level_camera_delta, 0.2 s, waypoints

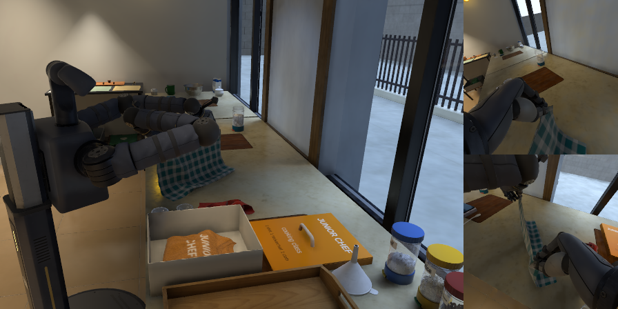R -285 500 1390, -14 88 45, 96 0 30, 0, tips 15 39 125, 22 50 125, 4 48 126, -12 47 122, -28 48 109. L -73 499 1677, 44 88 20, 2 21 -98, 0, tips 16 -39 125, 21 -50 126, 4 -48 126, -12 -47 122, -28 -49 109. Base. Camera 707, 1 35 94, 100 -1 0

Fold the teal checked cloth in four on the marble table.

R489514508501500501500t501517494i498491496m500494498r500500500l500500500 L488514509499499501500t501482493i499510496m500505498r500500500l500500500 B500500500
